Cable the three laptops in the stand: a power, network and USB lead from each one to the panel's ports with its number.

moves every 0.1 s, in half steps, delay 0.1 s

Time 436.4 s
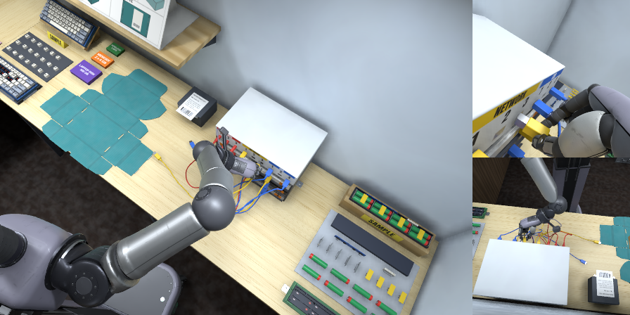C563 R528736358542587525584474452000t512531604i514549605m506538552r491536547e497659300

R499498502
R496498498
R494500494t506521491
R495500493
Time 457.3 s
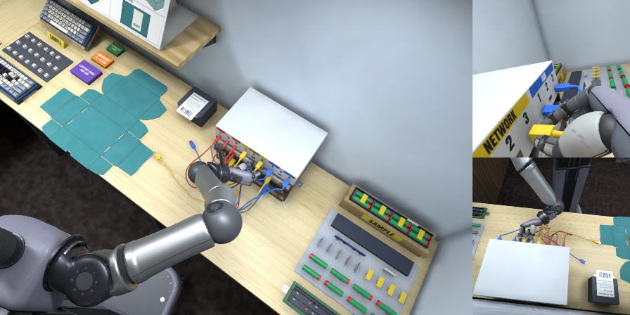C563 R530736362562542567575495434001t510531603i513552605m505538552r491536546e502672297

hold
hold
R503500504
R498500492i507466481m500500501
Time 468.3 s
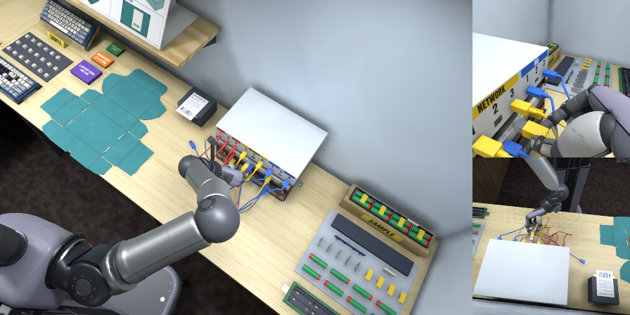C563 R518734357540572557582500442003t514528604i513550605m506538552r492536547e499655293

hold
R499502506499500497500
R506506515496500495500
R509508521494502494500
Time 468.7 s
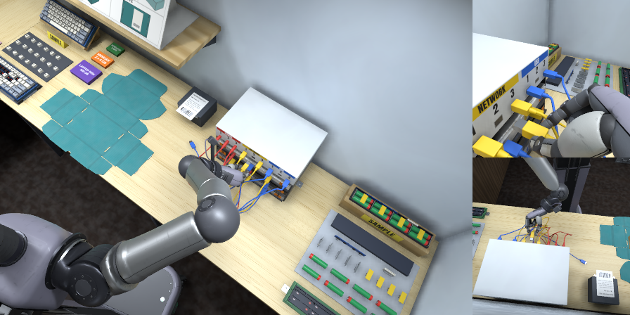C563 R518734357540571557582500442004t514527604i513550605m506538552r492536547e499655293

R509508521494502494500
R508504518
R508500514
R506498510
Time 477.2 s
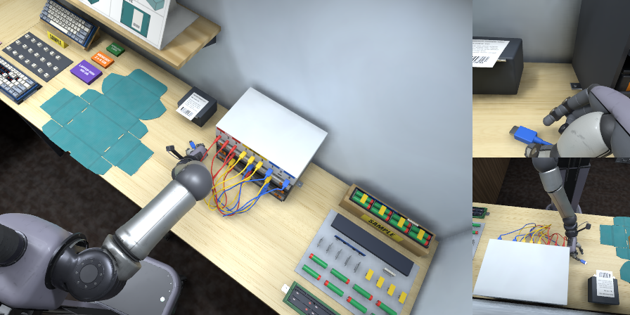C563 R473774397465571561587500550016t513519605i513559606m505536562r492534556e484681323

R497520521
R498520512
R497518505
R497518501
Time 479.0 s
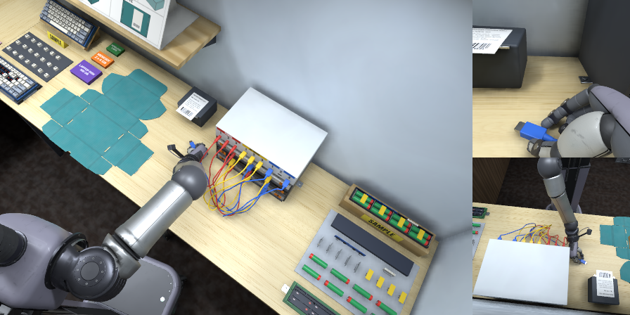C563 R473780401465571561587500550007t514525604i513553605m505536562r492534556e481688325

Rt499504499i500496499
Rt500512496i502488495m500500498r500500498
Rt501520492i503480491m501500497
Rt502522491i504479490r500500497
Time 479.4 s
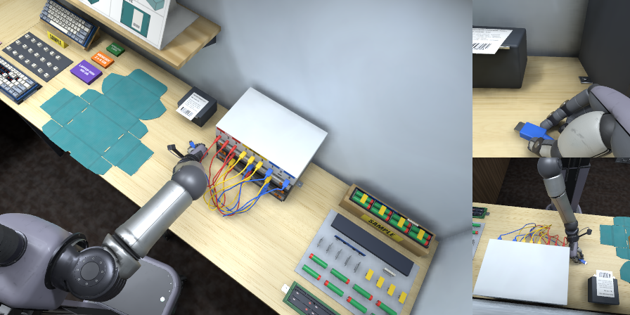C563 R473780401465571561587500550004t514526604i513550605m505536561r492534555e481688325

Rt502523491m500500497
Rt502522491m500500497r500500498
Rr500500498
R498492499t501518493i503483493m500500497r500500498
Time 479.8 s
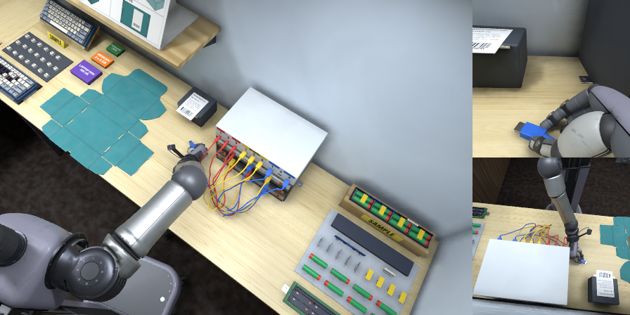C563 R473780401465571561587500550003t514527604i514550605m505536558r492534553e481688325

R496484498t501516494i503485494r500500498
R493472492t500509497i501491497m500500497r500500498
R484464480t501509497r500500498
R468464462496500498500t502510497r500501498
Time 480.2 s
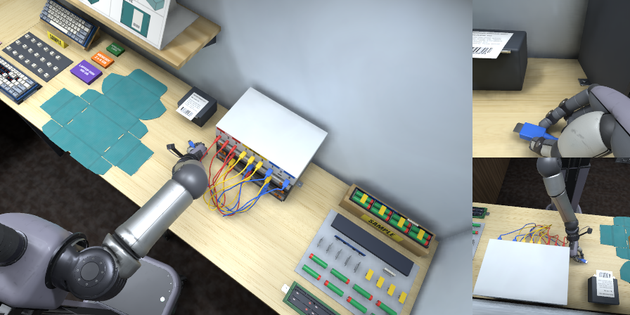C563 R473777401465571561587500550004t513527604i515550605m505536555r492534550e481686325

R452470442493500496500m500501499r500501498
R441474422491500495500
R437474408489500494500t501511497i501489497m500501499r500501499
R442472397484506491500t502514496i502487496
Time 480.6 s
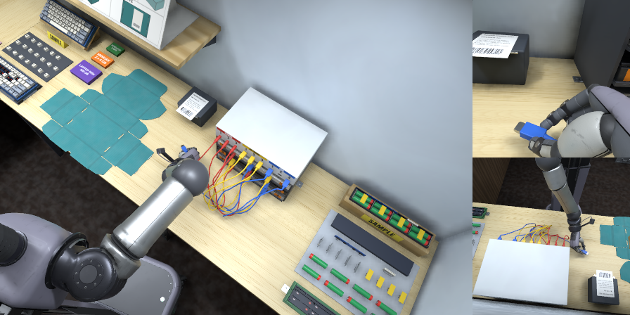C563 R466773393466574559587500549005t514527604i513550605m505537553r492535548e482678324

R455468391478514490500t502516495i503485494r500501499
R469466387475520488500t502517494i503482493e493450496
R483464386475522488500t502519493i503480491
R503460387475526488500t502521491i503479490
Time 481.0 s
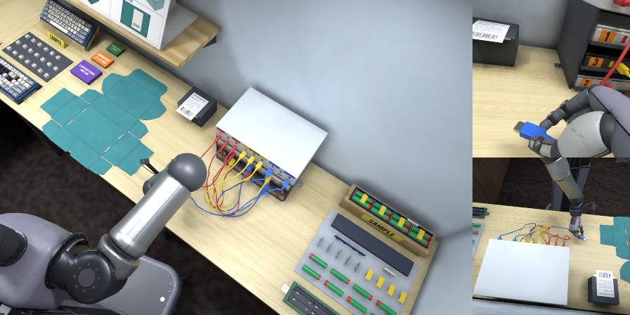C563 R458768372475582551591501542004t514527604i513550605m506537553r492536547e481670324

R522454393475530491500
R545450406477534492500i501479490
R563446418480538496500
R578446429481540497500
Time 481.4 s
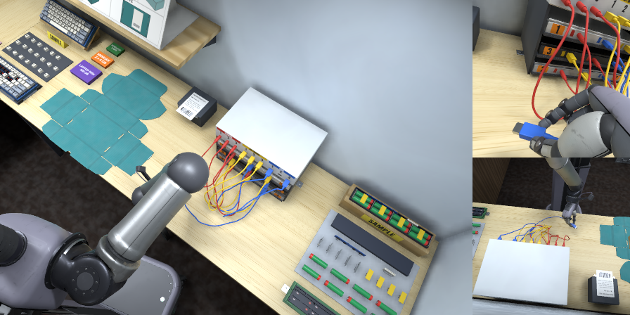C563 R462761357486589544596501529003t513528604i516550605m506537553r492536547e483661320

R584446434485540498500
R588448439488540498500
R590450445492542498500
R596452450499544497500
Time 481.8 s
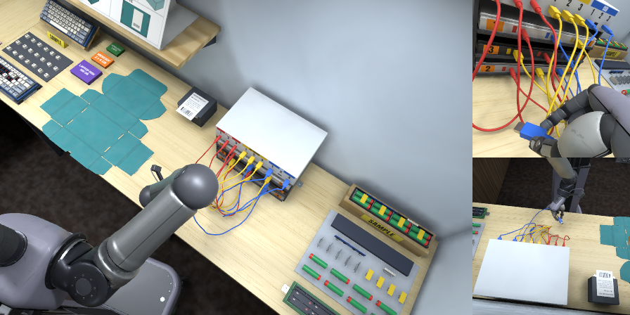C563 R478752344498593537600501504004t513527604i513550605m506537553r492536547e488650308

R599454457505544496500
R602456460508544498500
R603458463509544496500t503518494i503483493e521480416
R605460467511546497500t504520492i504481491
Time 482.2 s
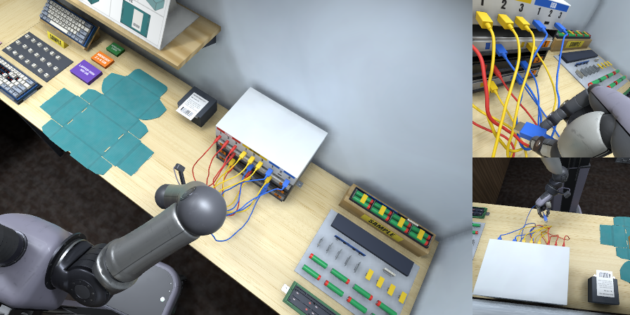C563 R496744336508592538598500478004t513527604i513550605m506537553r492536547e492643294

R609462473515544494500t503518494i503483493
R610466483519540490500t502516495i503485494
R610470495527534485500t500514495i502487495
R607474504530530482500t500512496i502489496
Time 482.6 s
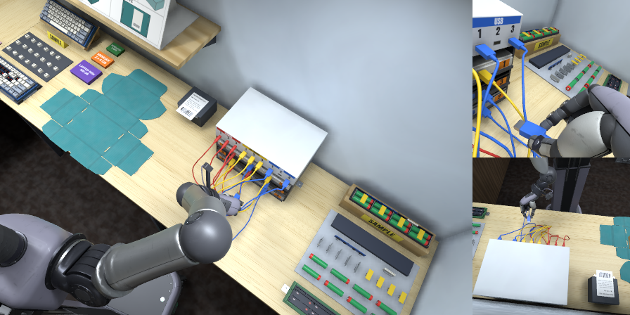C563 R514738332521588543589500455004t515527604i514550605m506537553r492536547e495641282

R601478512530526482500t500514495i502487495
R588484523525518484500t500512497i502488496
R573488533519512486500t500510497i501489496
R558492544516506488500t500509498i501490497
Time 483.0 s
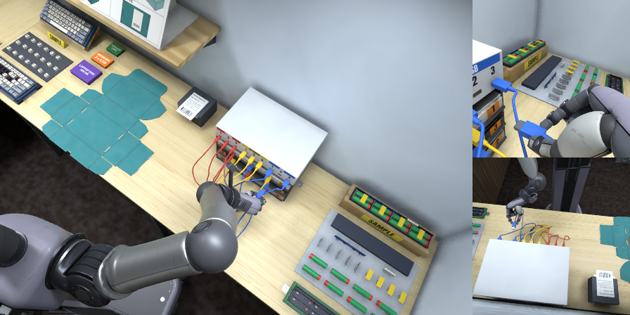C563 R532735335535577552582500443004t515527604i513550605m506537553r492536547e497644278

R546494546513502489500t500510497
R527496533
R513498518
hold
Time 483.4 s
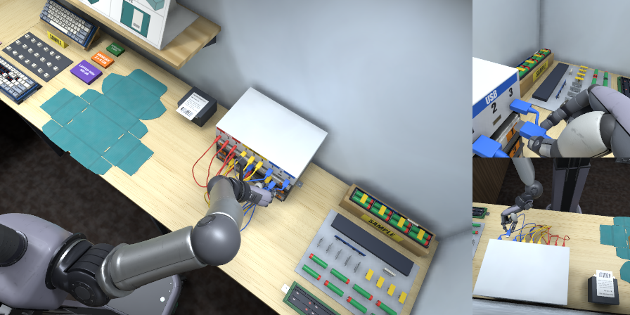C563 R539734341540572556581500442005t515527604i513550605m506537553r492536547e499648282

hold
hold
R504502509497498496500
R511506517496496495500
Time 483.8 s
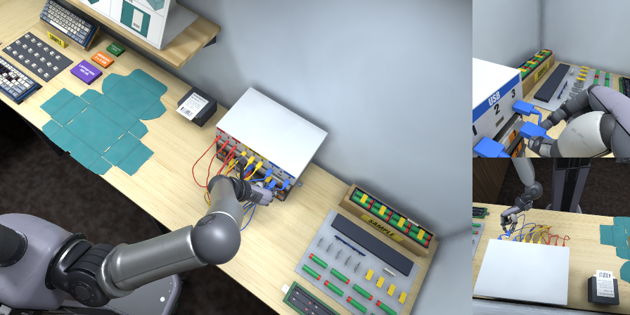C563 R540734342541572557582500442005t515527604i513551605m506537553r492536547e499648282

R512506520494496494500
R510504519
R507502516t499510497
R507498513
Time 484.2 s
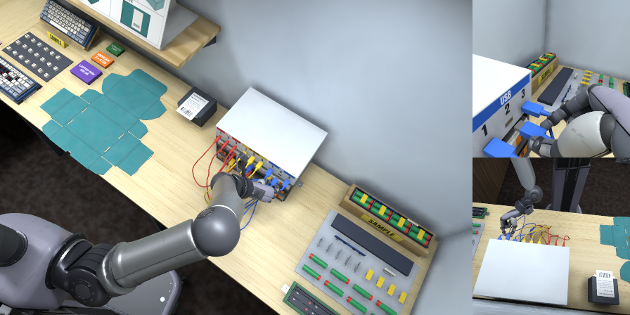C563 R542735345541572556583496444005t515527604i513551605m506537553r492536547e499650286

R504500509500498500500
R502498505
R499498502
hold
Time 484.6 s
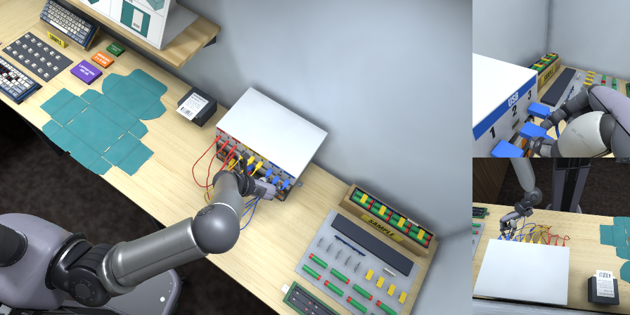C563 R543735347541572556583496444005t514527604i513551605m506537553r492536547e499650287

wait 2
R498498499502504501500t500509497
R498498499502506501500t500508498i502491497
R499498502501506503500
Ri501491497
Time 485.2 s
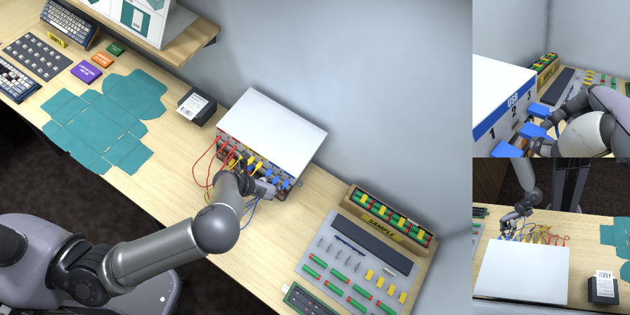C563 R543735347542572556582497443005t513527604i513551605m506537553r492536547e499650287

R500498504
R501500503i501492498
R503498504
R503498504t500508498
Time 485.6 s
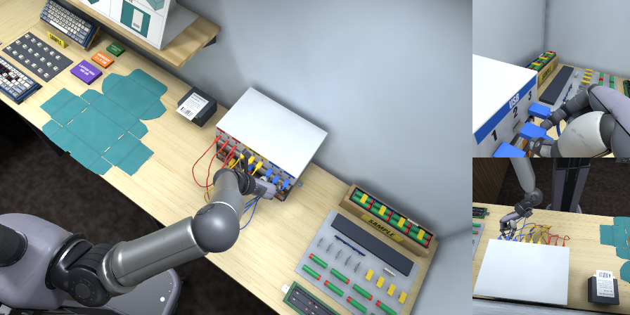C563 R543735347542572555581497442005t513526605i513550605m506537553r492536547e499650288

Ri501492497
Rt501507498
Rt502509497i501490496
Rt502511497i502489496
